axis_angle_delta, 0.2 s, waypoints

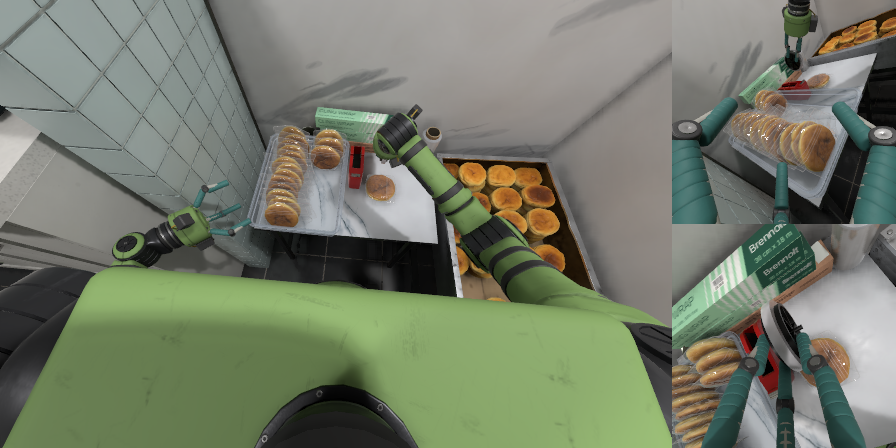R 603 -98 155, 58 -5 -81, -7 -100 1, 33. L 358 266 198, 64 -76 -11, -76 -65 0, 102. Camera 108 5 695, 39 4 -92, 9 -100 0

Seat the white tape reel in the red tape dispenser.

right position: 0.0 1.5 0.3; rotation: 0.21 0.48 0.85 3.1; gripper: 2.0
left position: 0.0 0.0 0.0
